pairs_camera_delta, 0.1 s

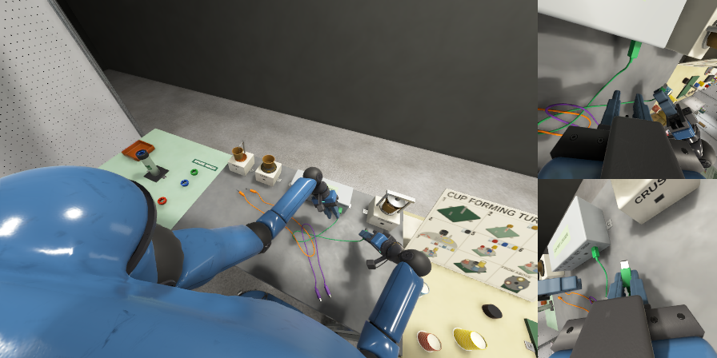R 406 239 758, -14 -5 99, 71 69 14, 15. L 286 158 795, 51 76 41, 76 -17 -63, 26. Base. Camera 815, 0 -63 -78

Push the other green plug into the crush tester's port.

R: position x=+50 y=+8 z=-2 rotation rx=-6.1 ry=+6.8 rz=-8.5 grip=-15 | L: position x=-50 y=-11 z=+17 rotation rx=+1.3 ry=-11.7 rz=+0.4 | base forward=+0 left=+0 turn_left=+0.0
